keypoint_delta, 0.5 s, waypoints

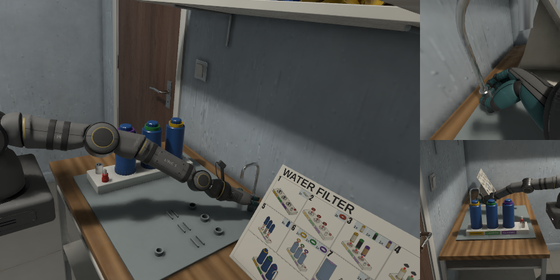R 215 548 822, 57 50 66, 75 1 -66, 15, tips 13 26 104, 20 54 105, 5 54 105. Base. Camera 608, 5 39 92, 99 -12 0

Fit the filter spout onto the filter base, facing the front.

R499479500511499491489499510t502522491i498489496m499488495 B500500500
